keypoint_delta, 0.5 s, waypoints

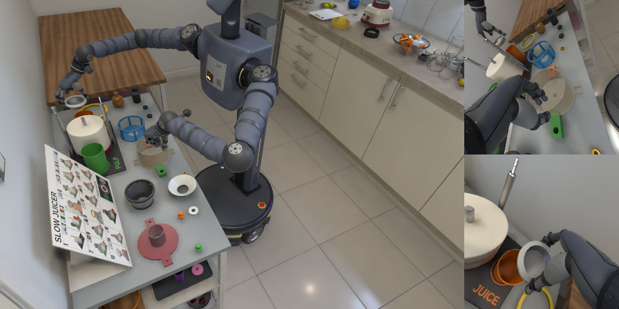R -687 797 1154, 0 100 0, -82 0 -57, 88, tips 15 -6 125, 24 97 125, 6 97 125, -10 42 56, -22 42 51. L -267 855 926, 0 100 0, 75 0 -66, 20, tips 15 -29 124, 23 -65 126, 6 -64 125, -10 -40 66, -22 -39 60. Base. Camera 1718, 3 69 72, 100 -4 0

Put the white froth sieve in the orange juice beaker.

R524521482483500500520500499t500522503i499488502m500488500r500499500l500500500 L500500500t500500500i500500500m500500500r500500500l500500500 B500500500
